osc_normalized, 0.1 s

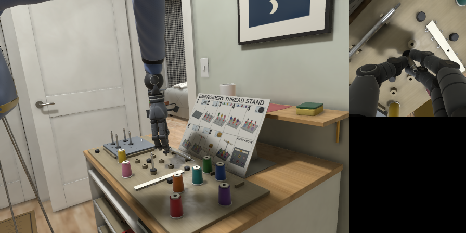R 681 -217 101, 1 -13 -99, -60 -79 9, 0, tips 0 -10 176, 15 12 178, -15 5 175. Camera 343 -1099 422, 40 89 -21, 90 -42 -8

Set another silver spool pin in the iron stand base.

[-0.031, 0.135, 0.005, 0.000, 0.000, 0.000, 1.00, 0.000, 0.000, 0.000, 0.000, 0.000, 0.000, 0.000, 0.000, 0.000]
